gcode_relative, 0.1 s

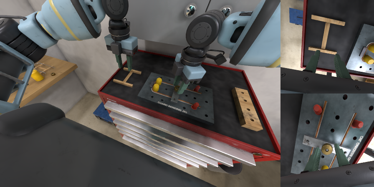R 497 -21 55, 0 0 -100, -87 -49 0, 37. L 497 224 94, 1 0 -100, -5 -100 0, 38. Base. Camera 186 28 342, 59 23 -77, 37 -93 0

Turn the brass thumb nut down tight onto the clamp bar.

T1 G91 G1 X0.0 Y0.0 Z0.0 A0.0 B0.0 C11.3 S37.3
